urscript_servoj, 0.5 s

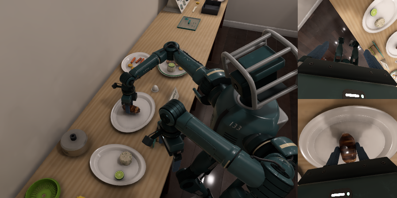R joints 114 78 -123 102 -87 80 55, 409 -435 37, 0 0 -100, -55 -84 1, 49. L joints 135 25 -103 90 -50 97 -117, 407 88 316, 0 0 -100, 0 -100 0, 110. Torso joints 358. Base. Camera 633 521 1039, -24 -68 -69, -94 33 0
servoj([1.9982, 1.3580, -2.1540, 1.7786, -1.5200, 1.3987, 0.9669]) # right
rq_move(142) # right
servoj([2.3511, 0.4409, -1.7999, 1.5731, -0.8736, 1.7003, -2.0456]) # left
rq_move(0) # left
set_torso([0.358])
set_base([0.000, 0.000, 0.0000])

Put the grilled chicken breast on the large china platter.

servoj([1.9652, 1.3483, -2.1616, 1.7716, -1.5300, 1.3591, 0.9703]) # right
rq_move(149) # right
set_base([0.000, 0.000, 0.0002])
